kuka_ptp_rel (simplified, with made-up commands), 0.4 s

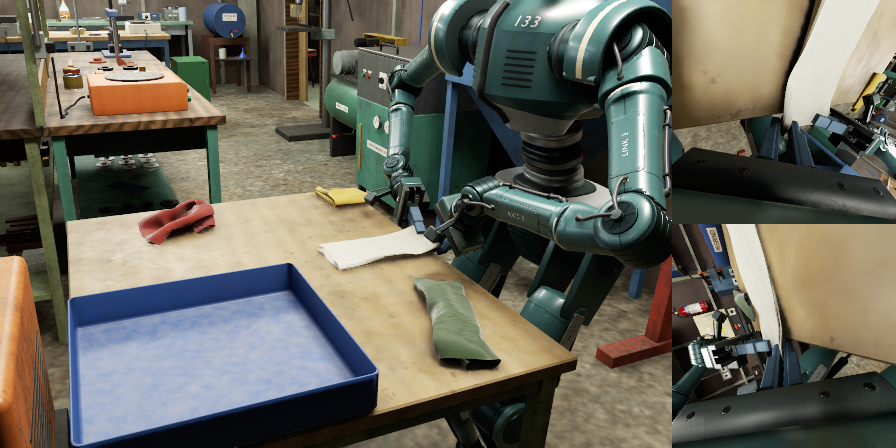R joints -10 65 -55 119 142 -17 -34, 205 -106 9, 20 90 -39, -8 -38 -92, 3. L joints 36 41 -90 125 46 -43 83, 207 -18 13, -8 -67 -74, 6 -74 67, 13. Torso joints 434. Base. Camera 873 958 518, -37 -85 -37, -92 40 2

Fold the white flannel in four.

R: PTP_REL {A1 0.15, A2 0.07, A3 -0.23, A4 0.27, A5 -0.03, A6 0.58, A7 0.45}
R: GRIP(4.9)
L: PTP_REL {A1 -0.03, A2 -0.04, A3 -0.02, A4 -0.04, A5 0.00, A6 0.08, A7 -0.06}
L: GRIP(37.7)
